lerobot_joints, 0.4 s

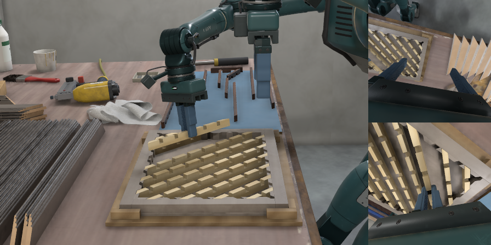R joints 82 1 -92 66 -88 82 20, 477 76 64, -11 12 -99, 69 -70 -16, 11. L joints 2 96 21 115 105 -108 27, 328 420 266, 0 -1 -100, 1 100 -1, 110. Torso joints 367. Base. Camera 380 1418 516, 8 -95 -30, -100 -7 -4
{"right_j1.pos": 82.2, "right_j2.pos": 0.6, "right_j3.pos": -91.6, "right_j4.pos": 65.6, "right_j5.pos": -87.8, "right_j6.pos": 81.7, "right_j7.pos": 19.8, "right_grip.pos": 10, "left_j1.pos": 1.8, "left_j2.pos": 95.5, "left_j3.pos": 20.8, "left_j4.pos": 114.6, "left_j5.pos": 105.4, "left_j6.pos": -107.6, "left_j7.pos": 27.5, "left_grip.pos": 100, "t1.pos": 367.1, "forward.pos": 0.0, "left.pos": 0.0, "turn_left.pos": 0.0}

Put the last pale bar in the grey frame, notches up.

{"right_j1.pos": 80.4, "right_j2.pos": 0.4, "right_j3.pos": -92.1, "right_j4.pos": 64.2, "right_j5.pos": -88.2, "right_j6.pos": 80.2, "right_j7.pos": 18.4, "right_grip.pos": 0, "left_j1.pos": 1.9, "left_j2.pos": 95.4, "left_j3.pos": 20.8, "left_j4.pos": 114.6, "left_j5.pos": 105.3, "left_j6.pos": -107.7, "left_j7.pos": 27.5, "left_grip.pos": 100, "t1.pos": 367.1, "forward.pos": 0.0, "left.pos": 0.2, "turn_left.pos": 0.0}
